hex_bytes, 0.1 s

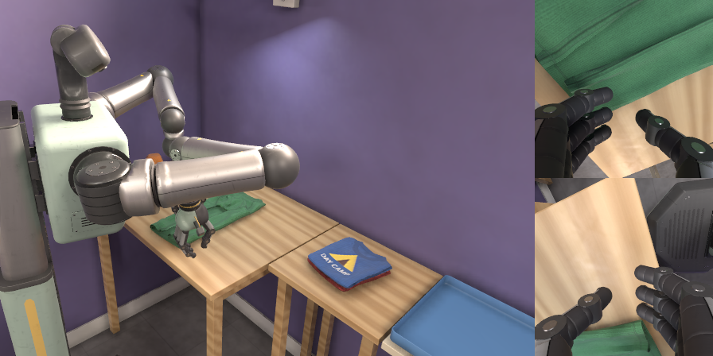R -164 707 995, 9 99 11, -87 14 -48, 24, tips 0 -22 145, 23 20 147, 0 20 146, -23 20 146. L -212 697 1164, 19 98 -5, 93 -17 32, 24, tips 0 22 145, 23 -20 147, 0 -20 147, -23 -20 147. Base. Camera 788, 3 43 90, 100 -6 0

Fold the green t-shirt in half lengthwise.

7FA80E813800800800CED8008008008008008008008008008008008007977A4829802835793CF1800800800800800800800800800800800800800800800
